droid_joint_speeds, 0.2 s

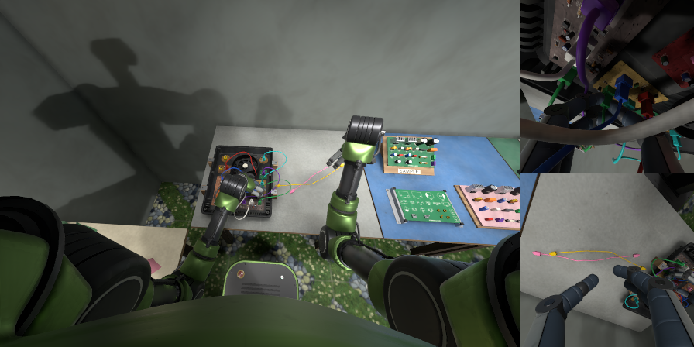R joints 4 17 125 -21 -109 -145, 526 -269 226, 7 14 -99, -65 75 6, 28, tips 0 -21 146, 12 17 147, -12 31 147. L joints -19 -9 116 -7 -65 -113, 479 22 49, 17 -58 -80, 84 51 -19, 0, tips 0 9 146, 12 -12 144, -12 1 139. Torso joints 611. Base. Camera 100 4 802, 52 3 -85, 6 -100 0

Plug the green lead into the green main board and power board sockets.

[0.00, 0.01, -0.01, 0.00, 0.00, 0.00, 0.78, 0.000, 0.000, 0.000, 0.000, 0.000, 0.000, 0.000, 0.000, 0.000, 0.01, 0.00, -0.08, 0.00, 0.07, 0.00, 1.00, 0.000, 0.000, 0.000, 0.000, 0.000, 0.000, 0.000, 0.000, 0.000, -0.001, 0.000, 0.000, 0.00]
